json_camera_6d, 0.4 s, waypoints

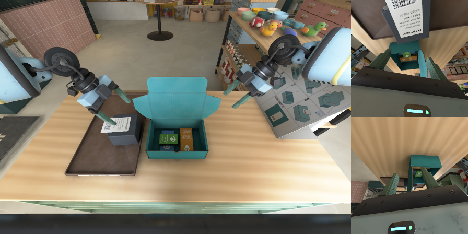R 221 -72 520, -50 59 64, 28 80 -52, 60. L -206 -23 487, 45 58 68, 34 -81 47, 93. Base. Head 0 50. Camera 538, 0 -64 -77
{"right": {"position": [0.221, -0.072, 0.520], "rotation": [0.820, 0.082, 0.567, 0.281, 0.805, -0.523], "gripper": 0.060}, "left": {"position": [-0.206, -0.023, 0.487], "rotation": [-0.828, -0.017, 0.561, 0.337, -0.815, 0.472], "gripper": 0.093}, "base": [0.000, 0.000, 0.000], "head": [0.000, 0.880]}

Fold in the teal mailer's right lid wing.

{"right": {"position": [0.214, -0.098, 0.542], "rotation": [0.815, 0.346, 0.466, 0.039, 0.768, -0.639], "gripper": 0.060}, "left": {"position": [-0.199, -0.050, 0.510], "rotation": [-0.827, 0.362, 0.430, -0.011, -0.775, 0.632], "gripper": 0.093}, "base": [0.000, 0.000, 0.000], "head": [0.002, 0.879]}
